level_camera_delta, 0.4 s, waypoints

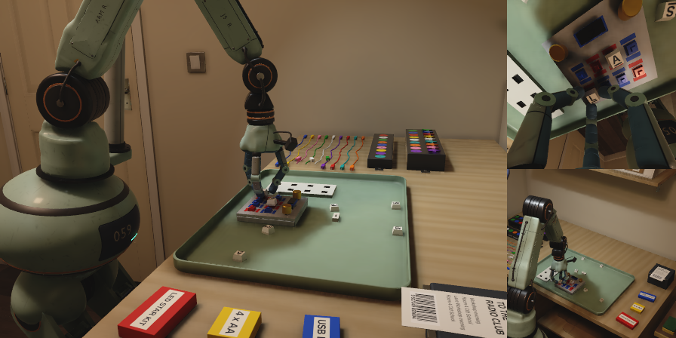R 11 306 925, 0 100 0, -98 0 -22, 24, tips 0 -21 147, 18 10 147, -16 9 147. Base. Camera 352, -1 27 96, 100 4 0

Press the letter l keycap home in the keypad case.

R500495499500500500502t500499500i501501500m498501500 B500500500
